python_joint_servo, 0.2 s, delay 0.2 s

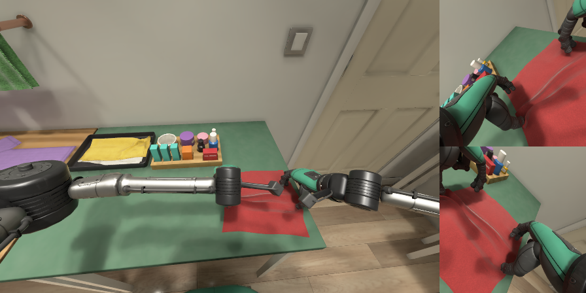R joints 71 92 -93 136 34 -42 58, 392 -268 810, 1 1 -100, 98 18 1, 64, tips 15 7 124, 24 87 126, 6 87 125, -10 40 66, -21 39 59. L joints 75 19 -93 112 28 -86 86, 420 -73 814, 1 1 -100, -99 17 -1, 64, tips 15 -8 124, 24 -86 125, 6 -86 125, -10 -40 66, -21 -39 59. Torso joints 227. Base. Head -5 36. Camera 150 -8 1281, 71 -7 -70, -9 -100 1
right.servo_j([1.244, 1.597, -1.629, 2.376, 0.594, -0.740, 1.016])
right.gripper.move(0.064)
right.move_thumb(0.015, 0.007, 0.124)
right.move_index(0.024, 0.087, 0.126)
right.move_middle(0.006, 0.087, 0.125)
right.move_ring(-0.010, 0.040, 0.066)
right.move_little(-0.021, 0.039, 0.059)
left.servo_j([1.310, 0.325, -1.626, 1.951, 0.494, -1.500, 1.501])
left.gripper.move(0.064)
left.move_thumb(0.015, -0.008, 0.124)
left.move_index(0.024, -0.086, 0.125)
left.move_middle(0.006, -0.086, 0.125)
left.move_ring(-0.010, -0.040, 0.066)
left.move_little(-0.021, -0.039, 0.059)
torso.move(0.227)
base.move(0.000, 0.000, 0.000)
head.move(-0.087, 0.630)

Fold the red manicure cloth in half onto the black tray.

right.servo_j([1.242, 1.598, -1.631, 2.377, 0.585, -0.738, 1.022])
right.gripper.move(0.065)
right.move_little(-0.021, 0.040, 0.059)
left.servo_j([1.311, 0.326, -1.624, 1.961, 0.495, -1.509, 1.503])
left.move_thumb(0.015, -0.007, 0.124)
left.move_index(0.024, -0.087, 0.125)
head.move(-0.087, 0.628)
